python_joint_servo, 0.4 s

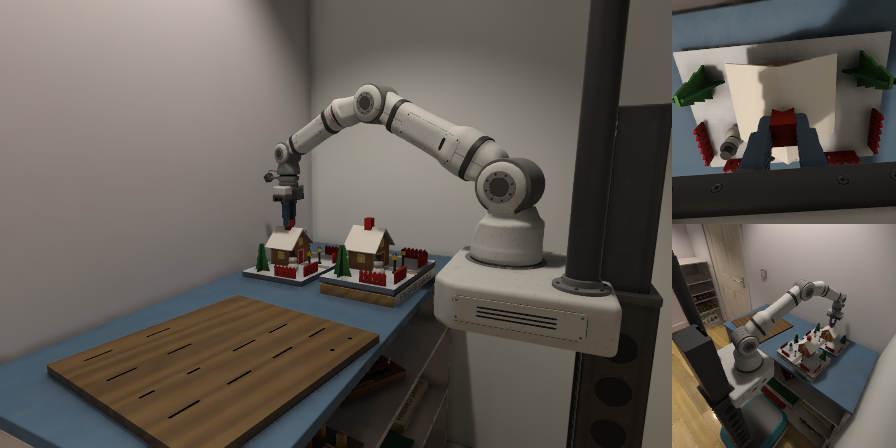R joints 15 56 59 0 64 -13, 739 -186 153, 0 0 -100, -4 -100 0, 21. Torso joints 601. Base. Camera -17 958 387, 45 -88 -17, -89 -45 0
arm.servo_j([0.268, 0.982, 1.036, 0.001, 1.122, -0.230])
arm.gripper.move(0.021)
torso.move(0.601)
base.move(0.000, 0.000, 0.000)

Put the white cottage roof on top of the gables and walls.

arm.servo_j([0.266, 0.982, 1.039, -0.001, 1.119, -0.229])
arm.gripper.move(0.040)
